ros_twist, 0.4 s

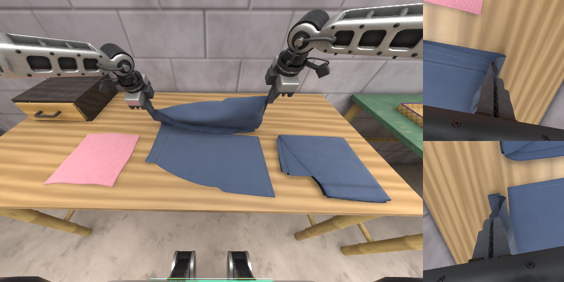R 556 -204 1012, 32 -1 -95, -95 2 -32, 3. L 584 242 949, 33 -1 -95, 95 -1 33, 3. Base. Head 0 48. Camera 119 0 1278, 67 0 -74, 0 -100 0

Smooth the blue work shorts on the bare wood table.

right_twist: {linear: {x: -0.094, y: 0.002, z: -0.037}, angular: {x: 0.00, y: -0.04, z: 0.00}}
right_gripper: {position: 0.002}
left_twist: {linear: {x: -0.044, y: 0.002, z: -0.030}, angular: {x: 0.00, y: -0.06, z: 0.00}}
left_gripper: {position: 0.001}
cmd_vel: {linear: {x: 0.000, y: 0.000}, angular: {z: 0.000}}
head: {pan: 0.00, tilt: 0.00}
